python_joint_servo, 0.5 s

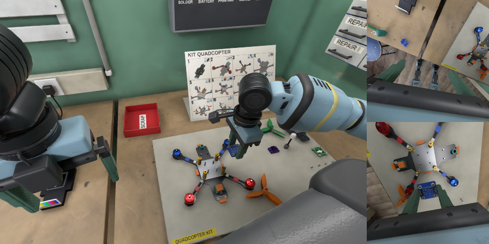R joints 77 66 -58 122 79 -97 -28, 404 -327 936, 0 0 -100, 98 -19 0, 42. L joints 109 22 -65 119 -80 112 -82, 360 68 1097, 0 0 -100, 0 -100 0, 110. Torso joints 450. Base. Head -25 43. Camera 163 -35 1370, 66 -31 -68, -42 -91 0
right.servo_j([1.351, 1.155, -1.012, 2.125, 1.378, -1.696, -0.487])
right.gripper.move(0.042)
left.servo_j([1.902, 0.387, -1.140, 2.068, -1.402, 1.953, -1.435])
left.gripper.move(0.110)
torso.move(0.450)
base.move(0.000, 0.000, 0.000)
head.move(-0.435, 0.752)

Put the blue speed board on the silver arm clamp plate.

right.servo_j([1.317, 0.931, -1.091, 2.053, 1.231, -1.694, -0.368])
right.gripper.move(0.033)
left.servo_j([1.902, 0.387, -1.140, 2.069, -1.402, 1.952, -1.434])
